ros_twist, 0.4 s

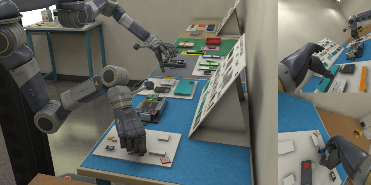R 508 -246 16, 0 0 -100, 64 -77 0, 10, tips 18 29 106, 18 64 108, 7 44 68, -10 40 60, -21 39 54. L 476 303 117, 43 -64 -64, -36 53 -77, 96, tips 15 12 123, 21 -106 124, 4 -106 125, -13 -107 122, -28 -104 102. Base. Camera 749 -922 528, -29 87 -40, 95 30 -4

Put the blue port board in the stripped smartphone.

right_twist: {linear: {x: -0.001, y: 0.000, z: 0.009}, angular: {x: 0.00, y: 0.00, z: 0.00}}
right_gripper: {position: 0.000}
right_thumb: {thumb_x: 0.000, thumb_y: 0.000, thumb_z: 0.000}
right_index: {index_x: 0.000, index_y: 0.000, index_z: 0.000}
right_middle: {middle_x: 0.000, middle_y: 0.003, middle_z: -0.006}
right_ring: {ring_x: -0.002, ring_y: 0.004, ring_z: -0.004}
right_little: {little_x: -0.001, little_y: 0.002, little_z: -0.003}
left_twist: {linear: {x: 0.000, y: 0.000, z: 0.000}, angular: {x: 0.00, y: 0.00, z: 0.00}}
left_gripper: {position: 0.096}
left_thumb: {thumb_x: 0.000, thumb_y: 0.000, thumb_z: 0.000}
left_index: {index_x: 0.000, index_y: 0.000, index_z: 0.000}
left_middle: {middle_x: 0.000, middle_y: 0.000, middle_z: 0.000}
left_ring: {ring_x: 0.000, ring_y: 0.000, ring_z: 0.000}
left_little: {little_x: 0.000, little_y: 0.000, little_z: 0.000}
cmd_vel: {linear: {x: 0.000, y: 0.000}, angular: {z: 0.000}}
